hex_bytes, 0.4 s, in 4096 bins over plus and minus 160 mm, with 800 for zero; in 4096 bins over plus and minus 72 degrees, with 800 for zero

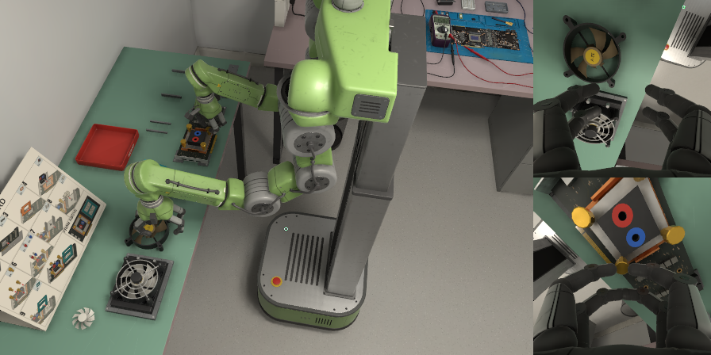R -195 1252 1110, 5 100 4, -71 1 70, 13, tips 19 -14 132, 18 15 132, -18 5 129, -18 -5 129. L -301 1180 659, 0 100 0, 100 0 6, 61, tips 18 38 141, 18 -38 140, -18 -39 140, -18 39 140. Base. Camera 1295, 0 82 58, 100 0 0

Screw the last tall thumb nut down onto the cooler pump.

8057F68237FA7F680CEB98126E08E77F39B698680098D94B80067393F80080080080080080083A800800800800800800800800800800800800800800800
